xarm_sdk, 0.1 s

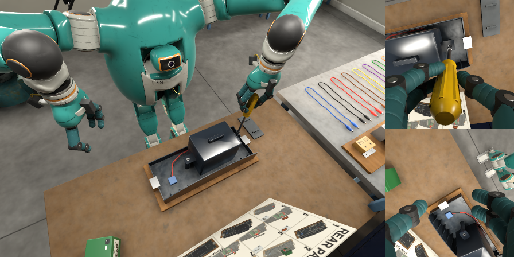R 367 -306 308, 0 0 -100, -86 51 0, 55, tips 0 -37 146, 12 35 147, -12 35 147. L 456 150 290, 0 -1 -100, 25 97 -1, 14, tips 0 16 145, 12 -14 146, -12 -17 146. Base. Camera 706 -221 742, -47 30 -83, 47 88 6
right.set_servo_cartesian([367.1, -306.3, 308.2, -180.0, -0.3, -120.3])
right.set_gripper_position(370)
right.move_thumb(0.0, -36.9, 145.6)
right.move_index(11.5, 35.1, 146.8)
right.move_middle(-11.5, 35.1, 146.8)
left.set_servo_cartesian([455.9, 150.0, 290.1, -179.3, 0.2, 165.4])
left.set_gripper_position(94)
left.move_thumb(0.0, 15.6, 144.6)
left.move_index(11.5, -13.6, 145.6)
left.move_middle(-11.5, -17.3, 146.4)
base.move(0.0, 0.0, 0.0)

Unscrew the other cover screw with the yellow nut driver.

right.set_servo_cartesian([366.8, -306.4, 308.4, -179.9, -0.2, -120.3])
right.set_gripper_position(375)
right.move_thumb(0.0, -36.8, 145.7)
right.move_index(11.5, 35.5, 146.8)
right.move_middle(-11.5, 35.5, 146.8)
left.set_servo_cartesian([446.5, 151.1, 318.1, -179.6, 0.0, 148.4])
left.set_gripper_position(0)
left.move_thumb(0.0, 0.2, 137.6)
left.move_index(11.5, -4.6, 142.1)
left.move_middle(-11.5, -1.3, 139.9)
